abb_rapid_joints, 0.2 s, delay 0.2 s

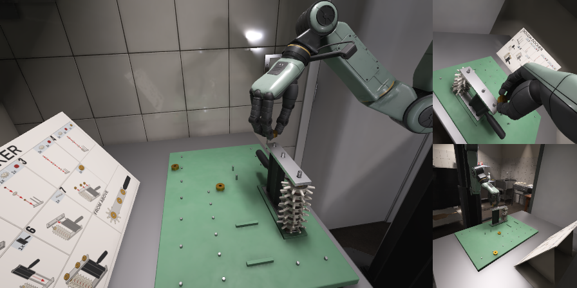R joints 11 2 131 23 -102 -29, 497 18 216, 0 0 -100, 87 49 0, 17, tips 20 38 148, 31 75 150, 8 74 150, -14 51 67. Torso joints 816. Base. Camera 631 481 422, 2 -89 -46, -100 0 -4
MoveAbsJ [10.6,1.5,130.9,23.4,-101.7,-28.9], vmax, fine, tool0;
g_MoveTo 17.2;
Set_thumb [19.8,38.4,148.4];
Set_index [30.6,75.3,149.9];
Set_middle [7.8,74.0,149.8];
Set_ring [-13.5,51.5,67.5];
Set_torso [815.6];
Set_base [0.0,0.0,0.0];

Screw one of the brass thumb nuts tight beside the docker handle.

MoveAbsJ [10.8,-0.4,131.0,23.3,-100.0,-29.8], vmax, fine, tool0;
g_MoveTo 2.3;
Set_thumb [20.6,50.2,145.3];
Set_index [29.5,68.3,147.9];
Set_middle [7.4,68.3,146.9];
Set_ring [-13.5,50.6,68.0];
Set_base [0.1,0.0,0.0];
